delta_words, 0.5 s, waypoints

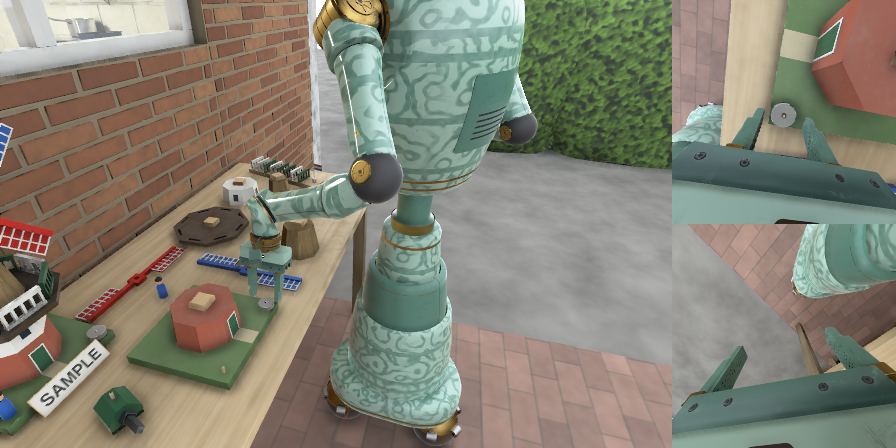R 367 515 1269, 0 100 -1, -74 0 -67, 110. L -171 602 689, -7 98 -19, -95 -1 31, 54. Base. Camera 1402, 0 51 86, 100 1 0

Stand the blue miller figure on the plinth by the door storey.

R right 0 L left 59 up 63 away 14 tipaway 1 cw 20 tipleft 2 B500500500
